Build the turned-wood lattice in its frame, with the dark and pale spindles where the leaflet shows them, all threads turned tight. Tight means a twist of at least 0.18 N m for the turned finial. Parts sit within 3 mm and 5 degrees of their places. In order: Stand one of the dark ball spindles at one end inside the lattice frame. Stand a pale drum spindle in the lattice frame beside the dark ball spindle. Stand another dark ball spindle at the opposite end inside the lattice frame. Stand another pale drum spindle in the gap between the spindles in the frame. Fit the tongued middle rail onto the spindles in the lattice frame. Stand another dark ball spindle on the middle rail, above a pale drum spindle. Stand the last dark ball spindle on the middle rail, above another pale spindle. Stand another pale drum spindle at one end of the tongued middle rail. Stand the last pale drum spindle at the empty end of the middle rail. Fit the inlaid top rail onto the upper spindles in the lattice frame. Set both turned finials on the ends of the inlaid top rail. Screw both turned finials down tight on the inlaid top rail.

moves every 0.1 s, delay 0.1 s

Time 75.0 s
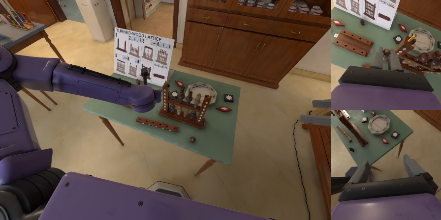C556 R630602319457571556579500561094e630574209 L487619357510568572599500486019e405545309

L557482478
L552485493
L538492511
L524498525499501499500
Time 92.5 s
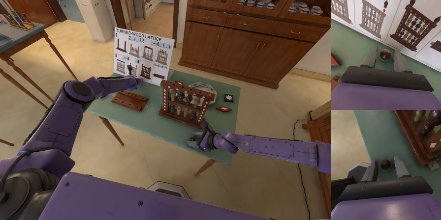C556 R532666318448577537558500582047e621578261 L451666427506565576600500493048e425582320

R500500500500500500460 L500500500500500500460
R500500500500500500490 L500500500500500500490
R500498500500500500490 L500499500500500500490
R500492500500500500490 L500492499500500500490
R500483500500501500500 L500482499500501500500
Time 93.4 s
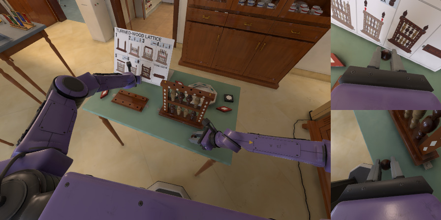C556 R532659319449577539560500580028e622574259 L452658426507565576600500491028e421575320

R506432512500513500500e508475484 L525441469499508500500
R506430515500514500500e505476487 L530445462499508500500
R507431516500514500500 L534448458500508500500e479455484
R508430517500514500500 L535449456500508500500
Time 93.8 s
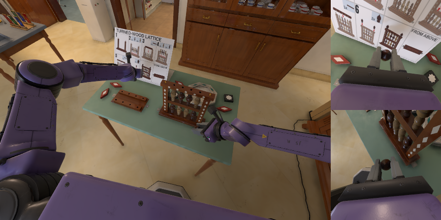C556 R534638322454577545571500571028e625566254 L458640419513565575599500483028e413560317

R509430518500514500500 L536450455500508500500
R509431518500514500500 L536451455499508500500
R509431519500514500500 L536451455499508500500
R509433521500513500500 L536451455499508500500
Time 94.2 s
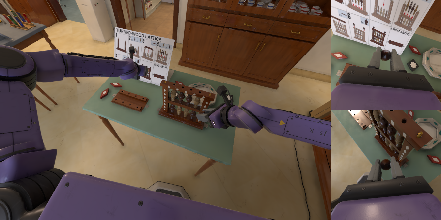C556 R537617328462577552581500559028e625558252 L469624405519565574597500475028e407548312

R511444526500513500500 L536451455499508500500
R514458532500513500500 L536451455500508500500
R517476538500512500500 L536452455500508500500
R518491540500511500500 L536454455499508500500
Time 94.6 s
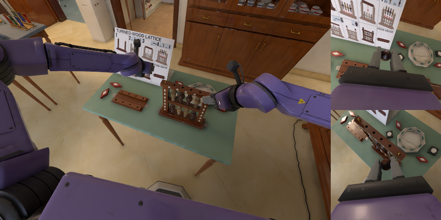C556 R540599335470577556588500547028e623550253 L480609392525565572594500467028e405538306

R515504533501509500500 L535463456499507501500
R511512523501507500500 L535474456499507501500
R506512512501505500500 L533487457500506501500
L532496460500506500500
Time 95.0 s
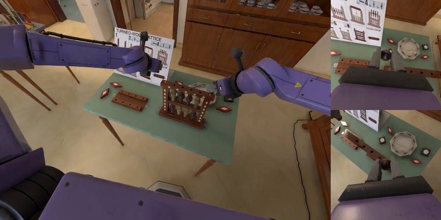C556 R545598345475577559593500538028e621549257 L490597378531565569592500460028e406530301

L525506469500505500500
L517512479500504500500
L509513489
hold
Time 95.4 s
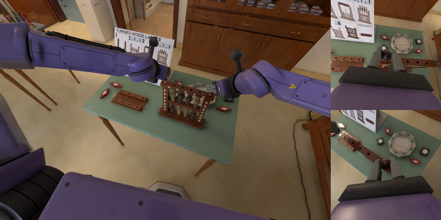C556 R546599347477576560593500535028e620550258 L498596368534565568589500455028e408528302

L501504498
hold
hold
hold
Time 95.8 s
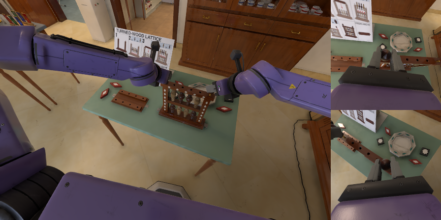C556 R546600347477576560593500535028e620550258 L500599366535565567589500454028e409529302

R499503499 L500502501
R499505499 L500505501500501499500
R499507499 L500507501
R500508499 L500508500
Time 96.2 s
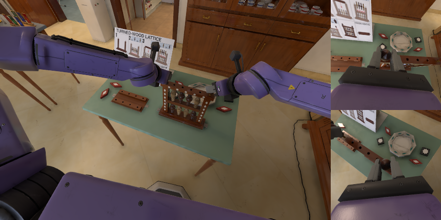C556 R545600347477576560593500535028e620550258 L500600366535565567589500453028e409529303

R500508499 L500508500500500500500
R500507499 L500507500
R500505500 L501505500
hold
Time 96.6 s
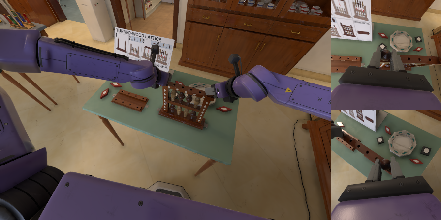C556 R545603346477577560593500536028e620550258 L500602367536565567588500453028e409530303

L500502500
hold
hold
R500502500500500500510 L500502500500500500510
hold
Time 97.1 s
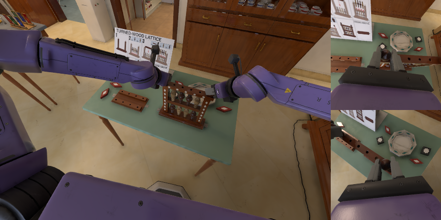C555 R546603347477576560594500535028e620551258 L500602367536565567588500453028e409531304

hold
hold
R500499500499500500500 L500499500499500500500
R500500499493500498500 L499500500494498502500
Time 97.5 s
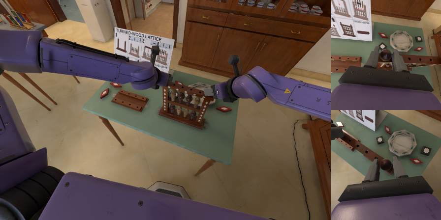C556 R545604347477576560594500535038e620551258 L500603366536565567588500453038e409531304

R500501499487500495500 L499501500488496504500
R500502499481500492500 L499502500483495506500
R501503499477500491500 L499503499480494507500
R501502498475499490500 L499503498479494508500
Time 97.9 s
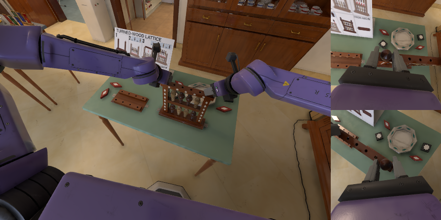C556 R546604346480583552594500535038e618548261 L499603367531572562590499456038e412529304

R500502497475499490500 L499503497478494508500
R500501496475500490500 L499502497478494508500
R500500496475500490500 L499502497477493508500
R501500496475500490500 L500501496477493508500
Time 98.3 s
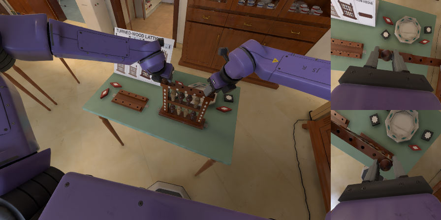C556 R546605346489595528593500536038e609543270 L499604366521586546593497463038e417528305

R500499497476497491500 L500501496477493508500
R500499498483480492500 L500501496478494508500
R500499498490461495500 L500501496478494508500
R500499499496444497500 L499500496478494508500
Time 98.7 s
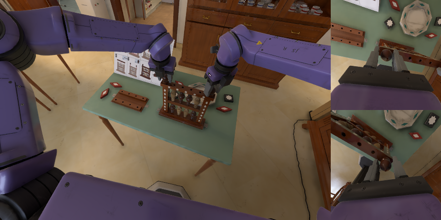C556 R546605345499600503592500540038e598539277 L499605365510596525596498470038e425529309

R501500499499436499500 L500499496479490507500
R501500500500433500500 L501499496484473504500e526504505
R500500500500432500500 L501499498490452501500e518500501
R500500500500432500500 L500500499496436500500
